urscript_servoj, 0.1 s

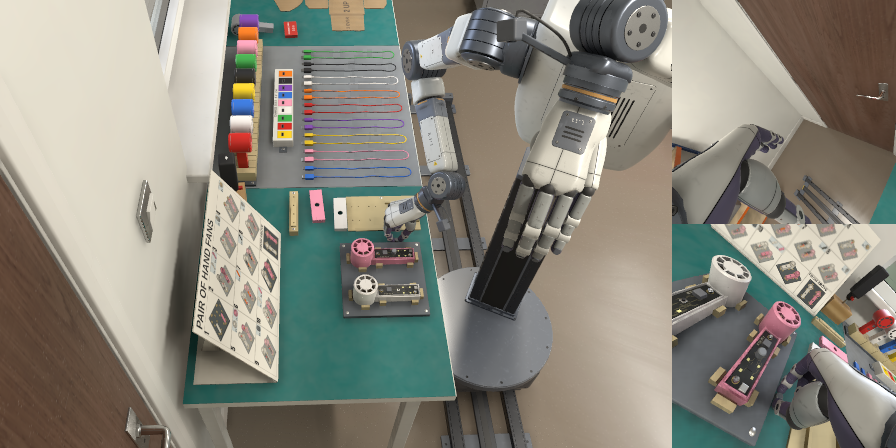R joints -42 31 -25 111 -34 -73 115, 166 -316 16, 0 0 -100, 45 -89 0, 0, tips 15 36 124, 16 58 125, 7 44 69, -10 40 61, -21 40 55. L joints 126 -3 -82 49 -95 95 -128, 597 -68 773, 0 0 -100, -100 0 0, 96, tips 15 12 123, 21 -106 124, 4 -106 125, -13 -107 122, -28 -104 102. Torso joints 875. Base. Camera 1110 -102 1342, -55 -23 -80, -41 91 2
servoj([-0.7246, 0.5334, -0.4366, 1.9435, -0.5923, -1.2763, 2.0019]) # right
rq_move(255) # right
set_thumb([0.015, 0.036, 0.124]) # right
set_index([0.016, 0.058, 0.125]) # right
set_middle([0.007, 0.044, 0.069]) # right
set_ring([-0.010, 0.040, 0.061]) # right
set_little([-0.021, 0.040, 0.055]) # right
servoj([2.2069, -0.0557, -1.4387, 0.8586, -1.6652, 1.6647, -2.2320]) # left
rq_move(0) # left
set_thumb([0.015, 0.012, 0.123]) # left
set_index([0.021, -0.106, 0.124]) # left
set_middle([0.004, -0.106, 0.125]) # left
set_ring([-0.013, -0.107, 0.122]) # left
set_little([-0.028, -0.104, 0.102]) # left
set_torso([0.875])
set_base([0.000, 0.000, 0.0000])

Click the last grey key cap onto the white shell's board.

servoj([-0.7278, 0.5350, -0.4351, 1.9512, -0.5914, -1.2801, 1.9996]) # right
set_thumb([0.016, 0.047, 0.121]) # right
set_index([0.018, 0.048, 0.122]) # right
set_middle([0.006, 0.044, 0.066]) # right
set_ring([-0.010, 0.040, 0.059]) # right
set_little([-0.021, 0.039, 0.054]) # right
set_base([0.000, 0.000, 0.0001])
